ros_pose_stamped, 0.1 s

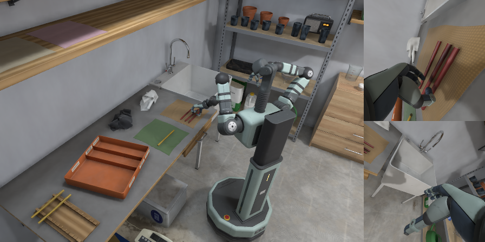R 362 -223 1104, 1 1 -100, 100 0 1, 81, tips 13 -10 103, 18 89 104, 3 90 105, -11 90 102. L 471 202 878, -3 39 -92, -86 -48 -17, 12, tips 14 -22 90, 15 -57 92, 6 -37 62, -8 -34 55. Base. Camera -831 1042 2039, 68 -38 -62, -47 -88 3
right_pose: {position: {x: 0.3617, y: -0.2228, z: 1.1040}, orientation: {x: -0.707, y: -0.707, z: -0.006, w: 0.002}}
right_gripper: {position: 0.0806}
right_thumb: {thumb_x: 0.0125, thumb_y: -0.0103, thumb_z: 0.1033}
right_index: {index_x: 0.0177, index_y: 0.0890, index_z: 0.1043}
right_middle: {middle_x: 0.0033, middle_y: 0.0896, middle_z: 0.1053}
right_ring: {ring_x: -0.0105, ring_y: 0.0899, ring_z: 0.1022}
left_pose: {position: {x: 0.4706, y: 0.2021, z: 0.8778}, orientation: {x: -0.853, y: 0.483, z: 0.110, w: 0.164}}
left_gripper: {position: 0.0124}
left_thumb: {thumb_x: 0.0143, thumb_y: -0.0217, thumb_z: 0.0904}
left_index: {index_x: 0.0145, index_y: -0.0570, index_z: 0.0918}
left_middle: {middle_x: 0.0057, middle_y: -0.0366, middle_z: 0.0618}
left_ring: {ring_x: -0.0081, ring_y: -0.0340, ring_z: 0.0549}
base: {forward: 0.0000, left: 0.0000, turn_left: 0.000}

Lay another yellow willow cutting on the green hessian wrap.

right_pose: {position: {x: 0.3613, y: -0.2228, z: 1.1042}, orientation: {x: -0.707, y: -0.707, z: -0.006, w: 0.002}}
left_pose: {position: {x: 0.4722, y: 0.2087, z: 0.9115}, orientation: {x: -0.853, y: 0.483, z: 0.110, w: 0.164}}
left_gripper: {position: 0.0126}
left_thumb: {thumb_x: 0.0144, thumb_y: -0.0223, thumb_z: 0.0904}
left_index: {index_x: 0.0146, index_y: -0.0573, index_z: 0.0918}
left_middle: {middle_x: 0.0057, middle_y: -0.0366, middle_z: 0.0611}
left_ring: {ring_x: -0.0082, ring_y: -0.0340, ring_z: 0.0547}
